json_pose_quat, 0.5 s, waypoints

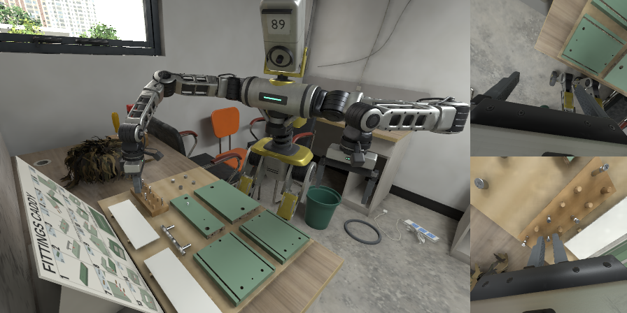R 532 -291 49, 0 0 -100, 70 71 0, 17. L 330 330 190, 0 0 -100, 0 -100 0, 110. Base. Camera 949 366 533, -77 -47 -43, -55 83 6
{"right": {"position": [0.532, -0.291, 0.049], "rotation": [0.001, 0.380, 0.925, 0.001], "gripper": 0.017}, "left": {"position": [0.330, 0.330, 0.190], "rotation": [0.000, -1.000, -0.001, 0.000], "gripper": 0.110}, "base": [0.000, 0.000, 0.000]}

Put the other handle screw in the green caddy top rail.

{"right": {"position": [0.532, -0.291, 0.046], "rotation": [0.001, 0.379, 0.925, 0.001]}}
